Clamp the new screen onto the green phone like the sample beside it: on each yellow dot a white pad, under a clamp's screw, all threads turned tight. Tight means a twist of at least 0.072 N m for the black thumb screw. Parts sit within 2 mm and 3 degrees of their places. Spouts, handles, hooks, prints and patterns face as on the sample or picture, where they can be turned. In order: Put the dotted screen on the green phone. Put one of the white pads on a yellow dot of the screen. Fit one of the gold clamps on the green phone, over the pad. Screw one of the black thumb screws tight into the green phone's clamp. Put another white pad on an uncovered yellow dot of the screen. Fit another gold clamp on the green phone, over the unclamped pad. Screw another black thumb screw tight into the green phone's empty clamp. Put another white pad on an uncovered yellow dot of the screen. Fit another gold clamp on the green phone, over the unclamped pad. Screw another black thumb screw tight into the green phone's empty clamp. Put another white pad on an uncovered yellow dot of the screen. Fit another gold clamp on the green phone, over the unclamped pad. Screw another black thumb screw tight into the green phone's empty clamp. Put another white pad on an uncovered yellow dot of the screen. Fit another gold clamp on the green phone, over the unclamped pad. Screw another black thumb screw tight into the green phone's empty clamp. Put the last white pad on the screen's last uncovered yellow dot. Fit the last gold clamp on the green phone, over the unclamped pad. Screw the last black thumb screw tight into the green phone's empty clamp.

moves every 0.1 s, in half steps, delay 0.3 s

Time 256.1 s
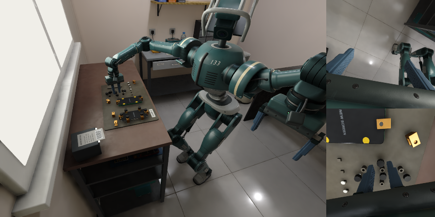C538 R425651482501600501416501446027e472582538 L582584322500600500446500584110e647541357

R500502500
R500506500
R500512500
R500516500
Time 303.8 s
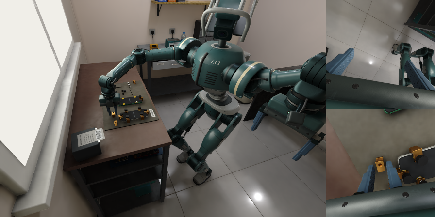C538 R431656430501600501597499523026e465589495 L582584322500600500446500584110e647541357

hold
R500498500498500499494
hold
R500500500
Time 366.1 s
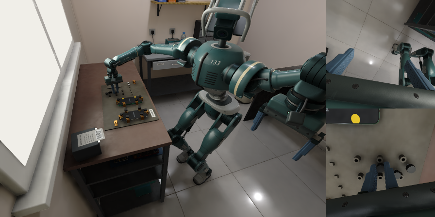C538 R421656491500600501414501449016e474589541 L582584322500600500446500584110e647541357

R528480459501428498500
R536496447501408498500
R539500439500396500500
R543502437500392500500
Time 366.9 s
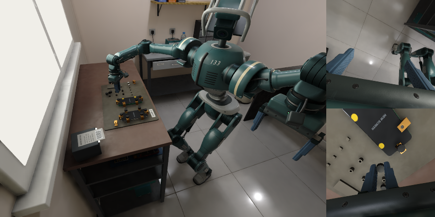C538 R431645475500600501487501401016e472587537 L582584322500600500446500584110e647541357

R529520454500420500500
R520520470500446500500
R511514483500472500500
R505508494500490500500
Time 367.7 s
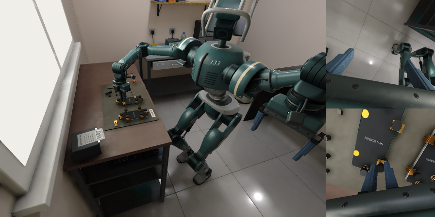C538 R442649458500600501578501437016e468589527 L582584322500600500446500584110e647541357

R499506502
R499506502
R499504502
R500506500
R500506500
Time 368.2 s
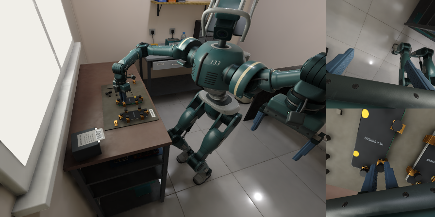C538 R442650458500600501578501437016e468589527 L582584322500600500446500584110e647541357

R500506500
R500506500
R500506500
hold
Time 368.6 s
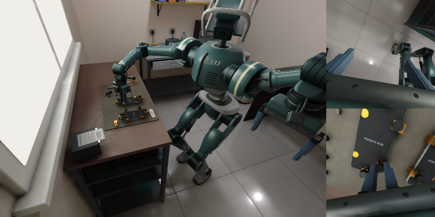C538 R442651458500600501578501437016e468590527 L582584322500600500446500584110e647541357

hold
R500508500
R500512503500504500500
R500512503500532500500
R500512503501564498500
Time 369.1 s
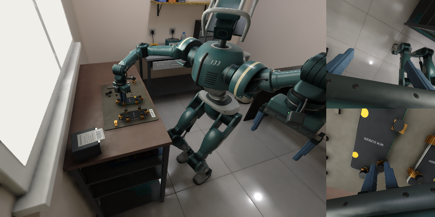C538 R442652458500600501578501437016e468590527 L582584322500600500446500584110e647541357

R502512501501594498500
R502512501501614498500e500500500
R502512501501622498500
R502512501501624498500
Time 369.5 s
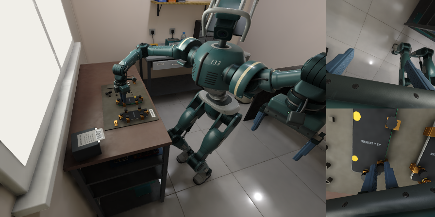C538 R442652458500600501562500421016e469590527 L582584322500600500446500584110e647541357

R502512501500626500500
R502512501500624500500
R502512501501622498500
R502512501501624498500
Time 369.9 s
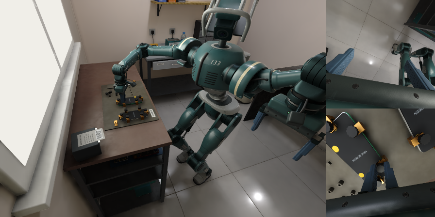C538 R442652458500600501481501402016e468590527 L582584322500600500446500584110e647541357

R502512501501624498500
R502512501500624500500
R500512503500624500500
R500512503501624498500e500500500
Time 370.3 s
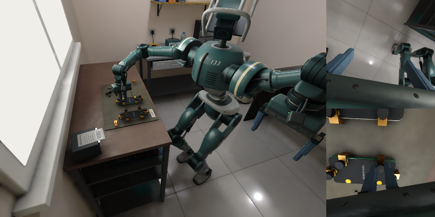C538 R441652458500600501412500453016e469592527 L582584322500600500446500584110e647541357

R500512503501626498500
R502512501501624498500
R502512501501624498500
R502512501501624498500
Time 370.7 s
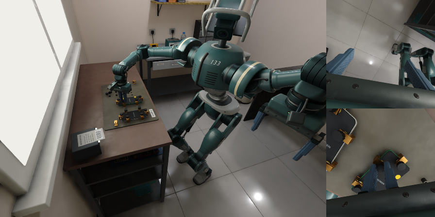C538 R441652458500600500408500540016e469592527 L582584322500600500446500584110e647541357

R502512501501624498500
R503512503500624500500
R503512503500624500500
R502512501501626498500
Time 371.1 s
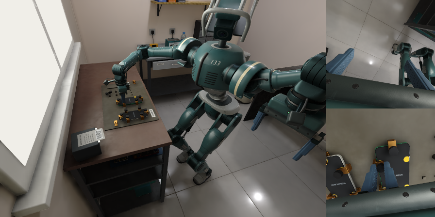C538 R441652458500600501474499597016e469593527 L582584322500600500446500584110e647541357

R500512503503624497500
R502512501501622498500e502504501
R502512501501606498500e502504501
R502512501501584498500e502504501
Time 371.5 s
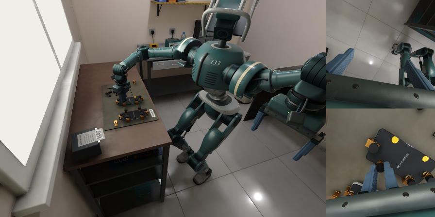C538 R441652458500600501559500581016e469595527 L582584322500600500446500584110e647541357

R502512501501552498500
hold
R502506501500502500500
R501502498501496498500
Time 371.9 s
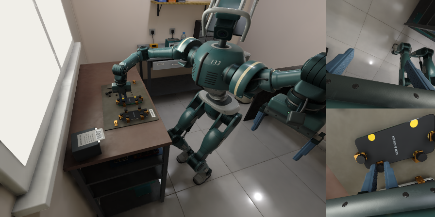C538 R441652458500600501598500517016e469595527 L582584322500600500446500584110e647541357

R501500498
R501500498500500500510
R500500500500500500508
R499500502500500500500
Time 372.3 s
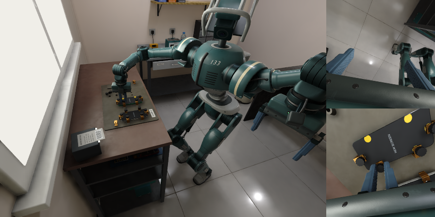C538 R441652458500600501599500510016e469595527 L582584322500600500446500584110e647541357

hold
R500500500500492500500
R500496500500450500500
R498492499500406500500
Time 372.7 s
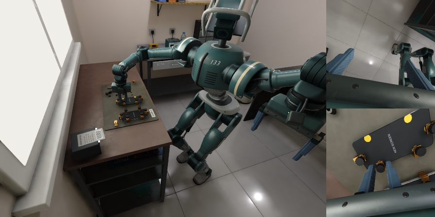C538 R442652458501600501599499511024e469595527 L582584322500600500446500584110e647541357

R498488499500384500500
R501488498500380500500
R501490498500376500500
R500494500501376498485
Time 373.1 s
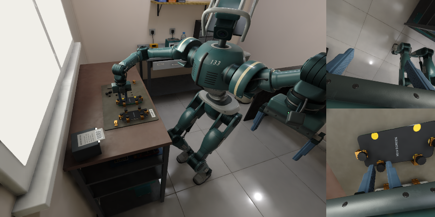C538 R441651458500600502590499544024e469595527 L582584322500600500446500584110e647541357

R500498500501378498500e497486497
R500500500501378498500
R499500502498378499500
R500500500498376499500
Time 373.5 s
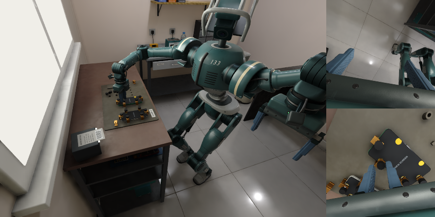C538 R441649458500600502522498597023e469593526 L582584322500600500446500584110e647541357

R500500500501376498500
R501500498501376498500
R500500500500376497500
R500502500500378497500
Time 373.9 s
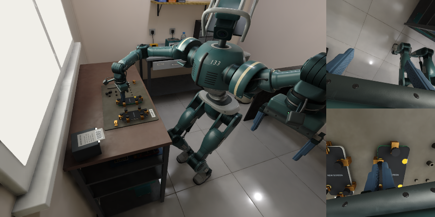C538 R441649458500600502438499578008e468592527 L582584322500600500446500584110e647541357

R500500500500378497500
R500500500500378497500
R500500500500376497500e498490499
R500500500500376497500
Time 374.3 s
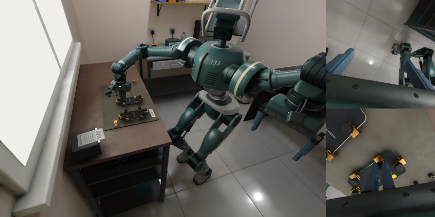C538 R441649458501600503400501500008e468591526 L582584322500600500446500584110e647541357

R500500500500378497500
R500502500500378497500
R500500500500378497500
R500498500500378497500
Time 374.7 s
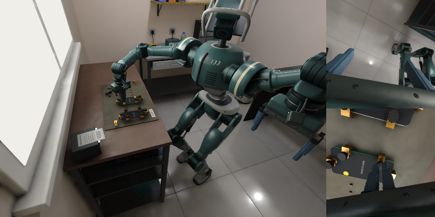C538 R442649458501600503438503422008e468590526 L582584322500600500446500584110e647541357

R500500500500378497500
R500500500500386497500
R500500500501428498500
R500500500500472500500
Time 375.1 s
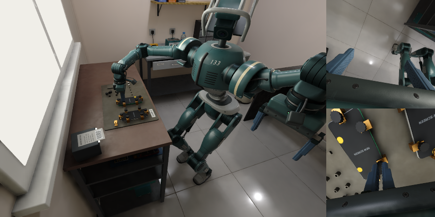C538 R442649458501600503522503402008e468590526 L582584322500600500446500584110e647541357

hold
R499500502
R499502502
R500510503
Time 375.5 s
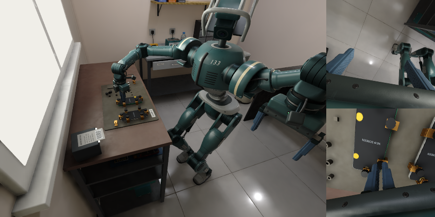C538 R442649458501600504569502428008e468590525 L582584322500600500446500584110e647541357

R502518504500506500500
R502520504502532501500e500502500
R502526504502564501500e500502500
R502526504502594501500
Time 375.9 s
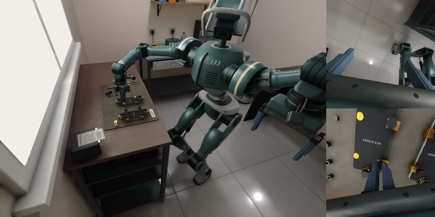C538 R442650458501600504569502428008e468590526 L582584322500600500446500584110e647541357

R502526507503612500500
R502526504503620500500
R502526504503622500500
R502526504503624503500
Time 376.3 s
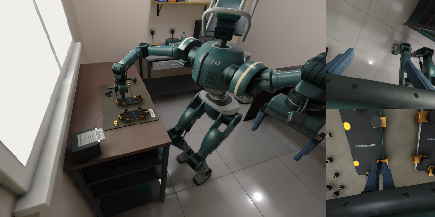C538 R442650458500600502535502406008e468589526 L583584322500600500446500584110e647541357

R502526504503624503500
R502526504503624500500
R502526504503622500500
R502526504502622501500
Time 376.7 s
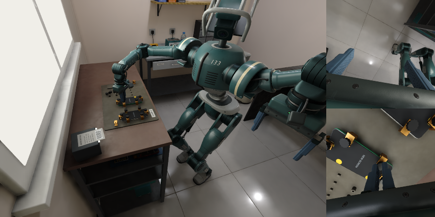C538 R442650458500600503450502413009e468591526 L582584322500600500446500584110e647541357

R502526504503622503500e502506501
R501526506503622500500
R501526506503622500500
R501526506502622501500
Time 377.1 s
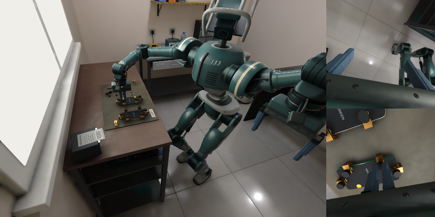C538 R442650458500600502401500484009e468592526 L582584322500600500446500584110e647541357

R501526506503622503500
R501526506503624500500
R501526506503624500500
R502526507504622501500
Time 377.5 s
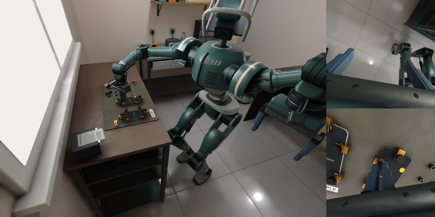C538 R442650458500600502425498566009e469593526 L583584322500600500446500584110e647541357

R502526507504624501500e501510498
R502526507503624503500e502506501
R502526507502622501500
R501526506503624500500
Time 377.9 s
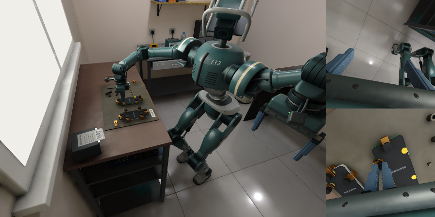C538 R442650458500600503503497600009e469594526 L582584322500600500446500584110e647541357

R501528506503622500500
R503528505504606501500
R503524505503584500500
R502510501503550500500
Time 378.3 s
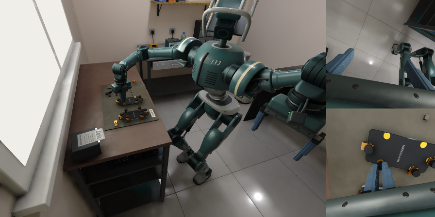C538 R442650458500600502580499560009e469595526 L582584322500600500446500584110e647541357

R500498500504514498500
R500494497501468498500
R500494497500430497500
R500498500500402497500
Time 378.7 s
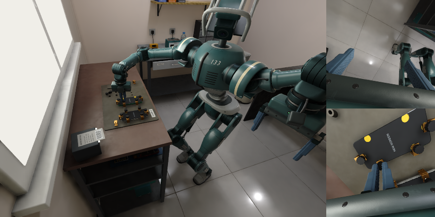C538 R442650458500600503600500505009e469596526 L582584322500600500446500584110e647541357

R500500500500386497500
R500502500500380497500e499488504
R500500500500378497500
R500500500500376497500
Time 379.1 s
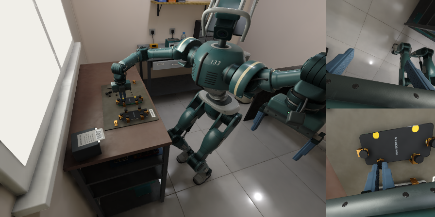C538 R441649458501600504589498546008e469595525 L582584322500600500446500584110e647541357

R500500500500378497500
R500500500500378497500
R500500500499376494500
R500500500499376494500
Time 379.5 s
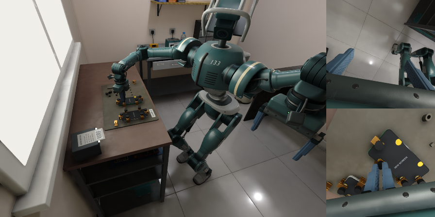C538 R441649458500600504520496598008e468594525 L582584322500600500446500584110e647541357

R500502500500376497500
R500502500500378497500
R500500500500378497500e499488502
R500500500498376496500
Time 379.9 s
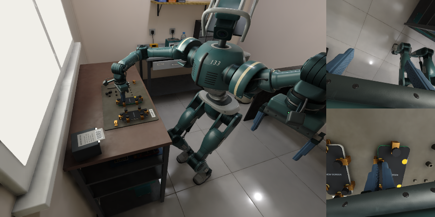C538 R441649458501600504436498577008e468593525 L582584322500600500446500584110e647541357

R500500500498378496500
R500500500500378497500
R500500500500378497500
R500500500500378497500
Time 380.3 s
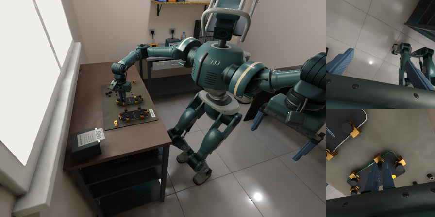C538 R441649458500600504400501498008e468591526 L582584322500600500446500584110e647541357

R500500500500376497500
R500500500501376496500
R500500500501378496500
R500500500498376496500
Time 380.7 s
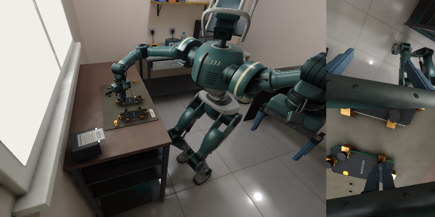C538 R442649458500600504439503421008e468591526 L582584322500600500446500584110e647541357

R500500500498378496500e498490499
R500500500500394497500
R500500500501412498500
R500502500501446498500
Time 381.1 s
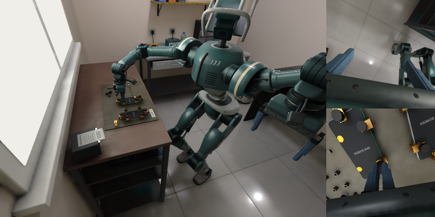C538 R442649458501600504525503403008e468591526 L582584322500600500446500584110e647541357

hold
hold
hold
R500510503
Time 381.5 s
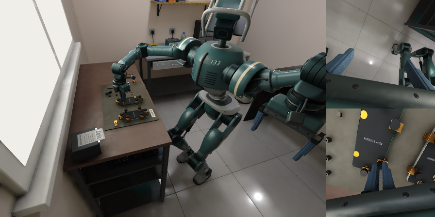C538 R442649458501600504577502436008e468589525 L582584322500600500446500584110e647541357

R502518504499506502500
R502520504499534502500
R502526504502570501500
R501526506502600501500
